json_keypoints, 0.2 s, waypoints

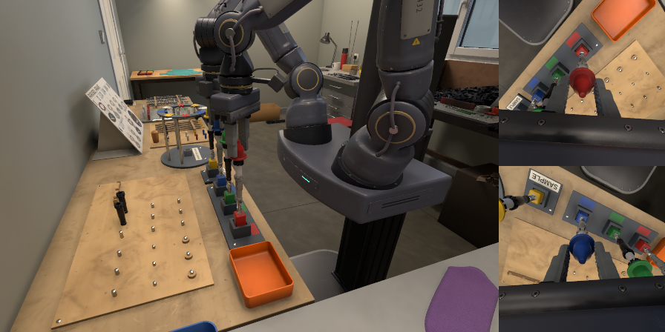R 376 -105 1002, 0 0 -100, -49 87 0, 33. L 378 94 1002, 0 0 -100, 77 63 0, 33. Base. Camera 531 612 1230, -29 -84 -45, -94 33 0
{"right": {"points": [376.0, -104.8, 1122.1, 389.0, -128.3, 1002.2, 362.9, -81.9, 1002.1]}, "left": {"points": [378.0, 94.2, 1122.5, 398.3, 111.2, 1002.5, 357.4, 77.6, 1002.5]}, "base": [0.0, 0.0, 0.000]}

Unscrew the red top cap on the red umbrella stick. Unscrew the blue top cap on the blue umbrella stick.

{"right": {"points": [376.2, -105.0, 1122.2, 384.7, -130.2, 1002.2, 367.1, -80.1, 1002.2]}, "left": {"points": [378.2, 93.9, 1122.9, 400.9, 107.1, 1002.9, 354.8, 81.1, 1003.0]}, "base": [0.1, 0.0, 0.000]}
